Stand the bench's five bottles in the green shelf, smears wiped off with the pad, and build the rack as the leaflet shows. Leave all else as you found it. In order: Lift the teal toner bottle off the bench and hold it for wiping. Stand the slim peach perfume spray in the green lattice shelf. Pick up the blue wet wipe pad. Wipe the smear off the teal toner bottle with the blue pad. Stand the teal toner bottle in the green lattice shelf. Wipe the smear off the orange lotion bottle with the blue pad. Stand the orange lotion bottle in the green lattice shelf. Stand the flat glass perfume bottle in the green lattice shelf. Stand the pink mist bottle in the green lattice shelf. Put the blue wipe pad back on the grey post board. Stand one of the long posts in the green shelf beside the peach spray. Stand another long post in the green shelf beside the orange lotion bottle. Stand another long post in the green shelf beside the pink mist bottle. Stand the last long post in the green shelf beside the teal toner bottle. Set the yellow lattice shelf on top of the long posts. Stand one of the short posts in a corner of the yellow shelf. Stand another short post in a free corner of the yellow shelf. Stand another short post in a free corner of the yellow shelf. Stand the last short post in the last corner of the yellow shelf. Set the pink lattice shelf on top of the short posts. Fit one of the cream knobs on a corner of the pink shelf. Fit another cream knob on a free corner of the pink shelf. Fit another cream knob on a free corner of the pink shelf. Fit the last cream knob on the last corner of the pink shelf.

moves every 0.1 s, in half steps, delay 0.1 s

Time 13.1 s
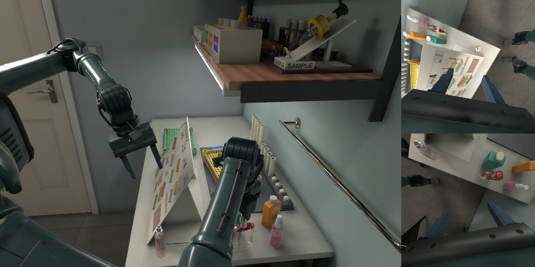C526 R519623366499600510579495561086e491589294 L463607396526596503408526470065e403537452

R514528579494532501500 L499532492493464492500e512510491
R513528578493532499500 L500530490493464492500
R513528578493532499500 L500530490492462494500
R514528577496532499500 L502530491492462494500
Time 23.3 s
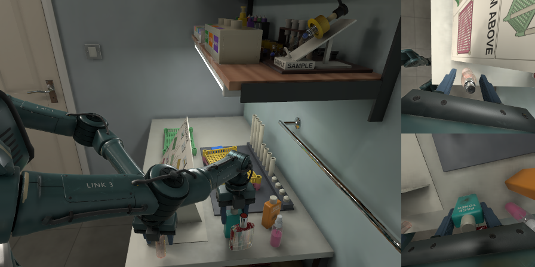C526 R526656404500600500599500515056e482582346 L470659384502597526600499493054e418585422

hold
L500500500500500500497
hold
L500500500500500500497
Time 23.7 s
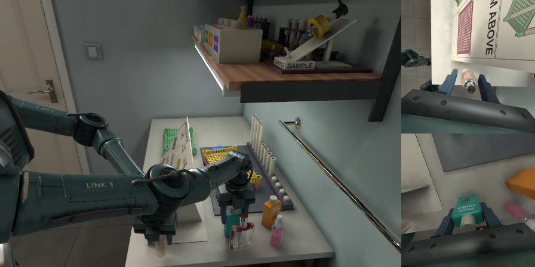C526 R526656404500600500599500515056e482582346 L470659384502597526600499493048e418585422

hold
L500500500500500500497
hold
L500500500500500500497
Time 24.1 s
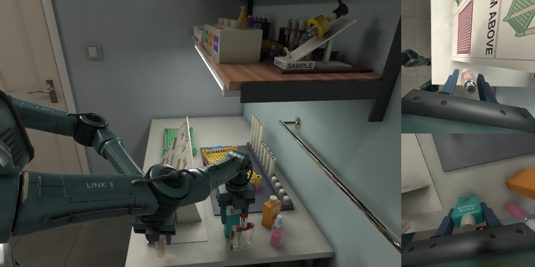C526 R526656404500600500599500515056e482582346 L470659384502597526600499493042e418585422

hold
L500500500500500500497
hold
L500500500500500500497
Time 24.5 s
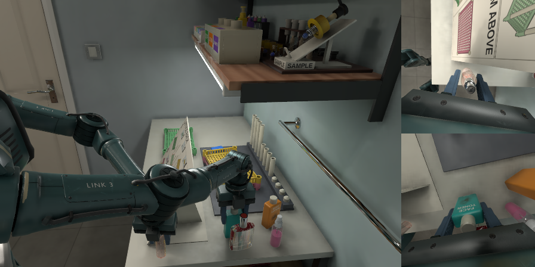C526 R526656404500600500599500515056e482582346 L470659384502597526600499493036e418585422

hold
L500500500500500500497
hold
L500500500500500500497
